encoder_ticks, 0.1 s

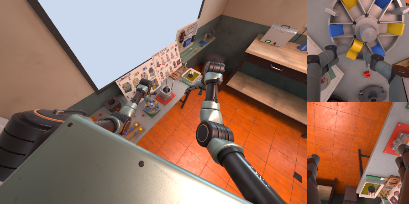R joints 46 -20 60 -14 -101 -78, 637 -63 291, 9 2 -100, 2 100 2, 126, tips 0 -75 146, 12 74 147, -12 74 147. L joints 23 5 67 5 -92 35, 534 279 108, -3 -1 -100, -80 -60 3, 32, tips 0 18 145, 12 -23 146, -12 -41 147. Torso joints 905. Base. Camera 120 31 854, 51 23 -83, 41 -91 0
2567,1826,2728,1891,899,1156,126,0,-75,146,12,74,147,-12,74,147,2311,2106,2812,2105,1002,2445,32,0,18,145,12,-23,146,-12,-41,147,905,0,0,2048

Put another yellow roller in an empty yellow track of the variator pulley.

2566,1825,2730,1890,899,1156,126,0,-75,146,12,74,147,-12,74,147,2283,2114,2902,2114,939,2431,33,0,18,146,12,-23,146,-12,-41,147,904,0,0,2048
